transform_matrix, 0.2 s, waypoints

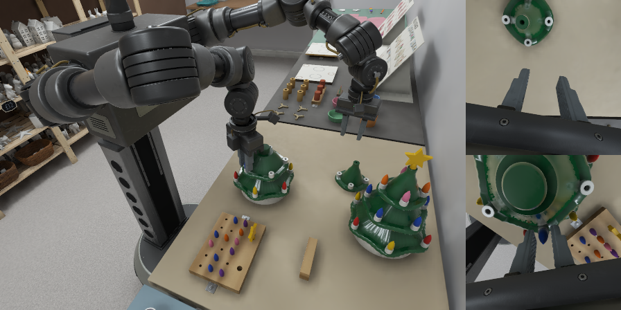R 428 -24 957, 0 0 -100, 89 -46 0, 21. L 657 243 960, 0 1 -100, -100 9 0, 38. Base. Camera 723 -514 1460, -44 64 -63, 86 51 -8
right matrix: 0.462 0.887 -0.001 0.428 0.887 -0.462 0.001 -0.024 0.000 -0.001 -1.000 0.957; gripper: 0.021
left matrix: -0.091 -0.996 0.005 0.657 -0.996 0.091 0.006 0.243 -0.006 -0.004 -1.000 0.960; gripper: 0.038
base: 0.000 0.000 0.000

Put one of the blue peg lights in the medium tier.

right matrix: 0.454 0.891 -0.007 0.429 0.891 -0.454 0.004 -0.024 0.001 -0.009 -1.000 0.960; gripper: 0.023
left matrix: -0.090 -0.996 0.004 0.657 -0.996 0.090 0.004 0.243 -0.005 -0.003 -1.000 0.960
